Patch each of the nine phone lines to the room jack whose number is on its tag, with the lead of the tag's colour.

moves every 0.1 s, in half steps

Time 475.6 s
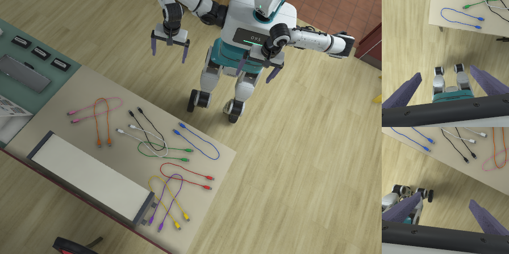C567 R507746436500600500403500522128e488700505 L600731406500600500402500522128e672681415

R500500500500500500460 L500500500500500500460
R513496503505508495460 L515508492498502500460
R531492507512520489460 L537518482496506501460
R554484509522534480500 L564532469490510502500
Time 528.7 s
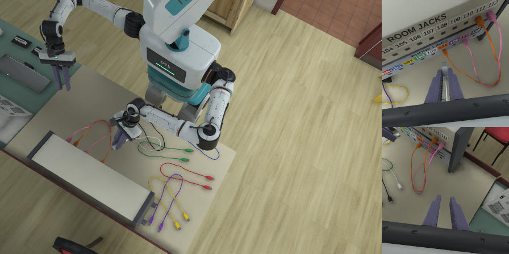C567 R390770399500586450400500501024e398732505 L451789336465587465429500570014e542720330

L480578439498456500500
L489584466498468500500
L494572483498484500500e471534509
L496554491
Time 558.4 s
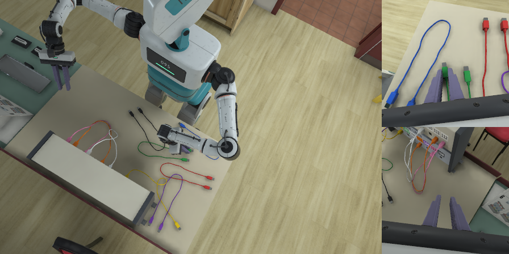C567 R390770400500587450400500501024e398732505 L540828348550587496491500400014e570741324

hold
hold
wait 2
L498476499
L493448498500496500500
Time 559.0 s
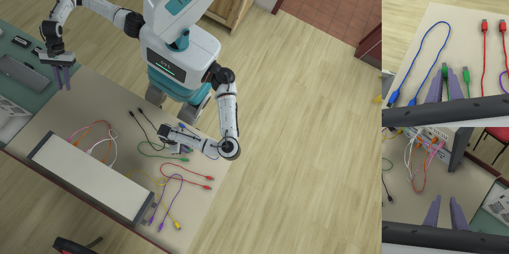C567 R390770399500587450400500501024e398732505 L539825348550587496492500400014e570740324

L492420500500480500500e514458498
Re500500500 L490404502500462500500e521450501
L489402505500442500500e532454504
L487408505501428498500e534464506
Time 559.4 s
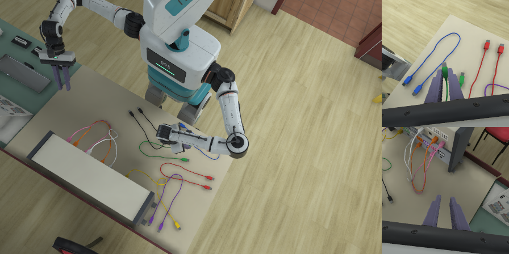C567 R390771400500587450400500501024e398733505 L537805349548587512525500403014e575730325

L481414507501422498500e533470506
L474424504500420500500e535476508
L465436501500420500500e527482508
L454444497502422500500e520482507
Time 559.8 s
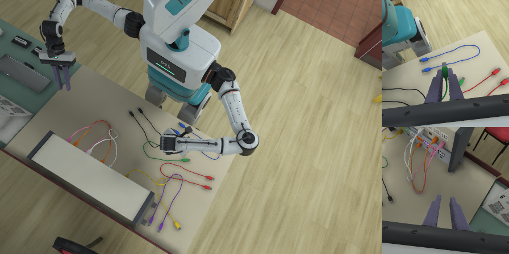C567 R391770400500587450400500501024e398732505 L530789349532587537575500434014e583725326

L445452495502422500500e516482506
L440460492500422500500
L435470490500422500500
L433478488500422500500
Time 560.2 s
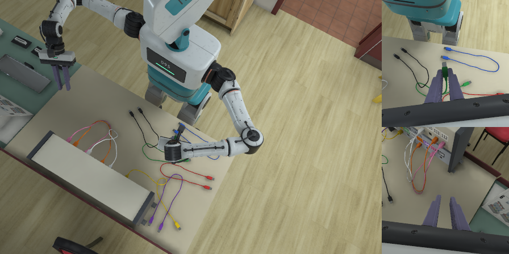C567 R391770399500587450400500501024e398732505 L517781347506587550599500488014e586722328

L430486485500420500500e516490506
L430492483498420500500
L429496481498422500500
L431500480500422500500
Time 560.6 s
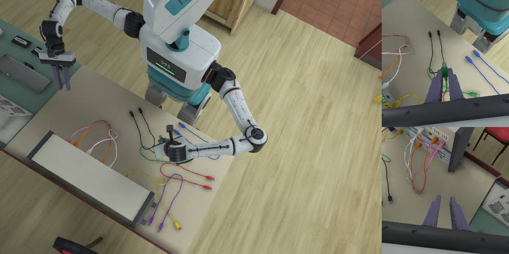C567 R391770399500587450400500501024e398732505 L501780343478587544589500545014e589721329

L431504478500420500500e514490507
L432506478500420502500e508484506
L434506476500422502500e501482504
L435508473500422500500
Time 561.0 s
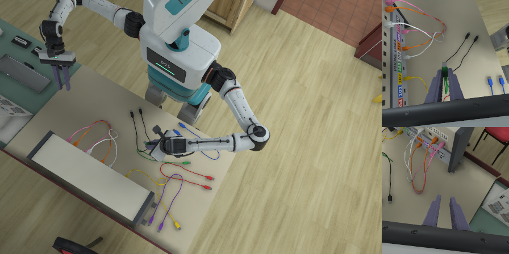C567 R391770399500587450400500501024e398732505 L487781338457587524548500588014e591718330

L433510474500420500500
L435512473500420500500
L437512473500422500500e436450502
L437512473500424500500
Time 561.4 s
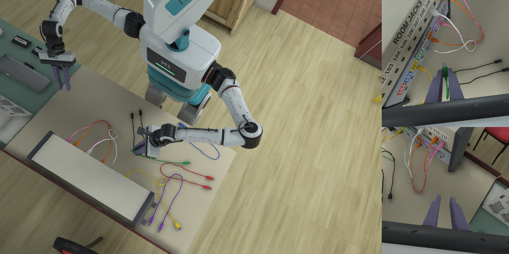C567 R391770399500587450400500501024e398732505 L473784332451587496492500600014e581710330

L437516471500422500500
L438524468500420500500
L447540468500420502500
L457556468500420502500e381502518
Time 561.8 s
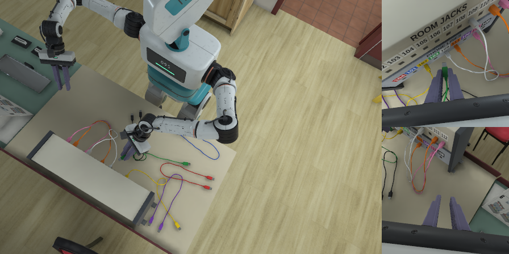C567 R390770399500587450400500501024e398732505 L460791326462587470438500578014e557704331

L474570470500426502500e391520517
L488578476500436500500e410536512
L495572481500460500500e442538507
L497558486
